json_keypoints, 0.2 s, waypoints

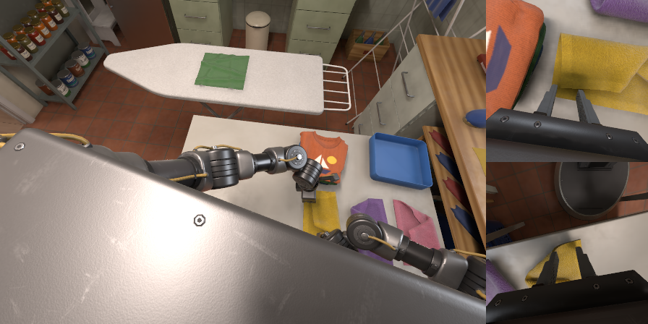R 244 -194 817, 5 2 -100, -22 98 1, 33. L 433 -136 817, 7 -30 -95, -98 -22 0, 37. Base. Camera 108 22 1619, 41 16 -90, 36 -93 0
{"right": {"points": [238.4, -195.7, 936.9, 249.8, -219.8, 816.9, 238.1, -167.7, 817.1]}, "left": {"points": [425.0, -100.2, 931.3, 405.3, -142.6, 817.1, 461.0, -130.2, 817.2]}, "base": [0.0, 0.0, 0.000]}

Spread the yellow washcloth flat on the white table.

{"right": {"points": [239.4, -192.6, 925.9, 251.0, -216.1, 805.8, 239.2, -164.6, 806.2]}, "left": {"points": [424.2, -98.4, 922.8, 404.6, -140.8, 808.6, 460.3, -128.4, 808.7]}, "base": [0.6, 0.0, -0.001]}
